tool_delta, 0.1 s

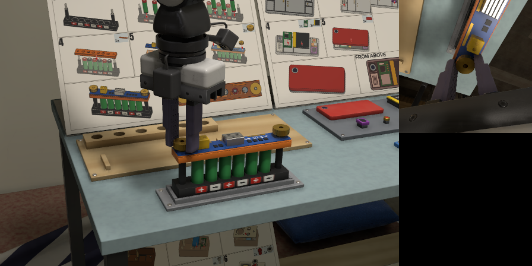R -20 341 733, 0 100 0, 83 0 -56, 24. Base. Camera 438, 1 41 91, 100 -1 0

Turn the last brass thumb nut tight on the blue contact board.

R500500500500500502476 B500500500
